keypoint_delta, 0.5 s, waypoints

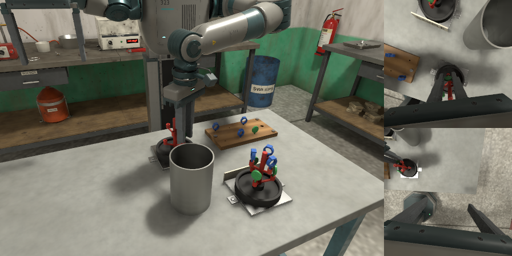R -356 182 655, 0 100 0, -95 0 -32, 128. L -13 395 624, 0 100 0, -58 0 -81, 24. Base. Camera 480, 1 51 86, 100 -2 0

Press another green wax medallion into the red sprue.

R500501499 L499499500515501520488501482 B500500500
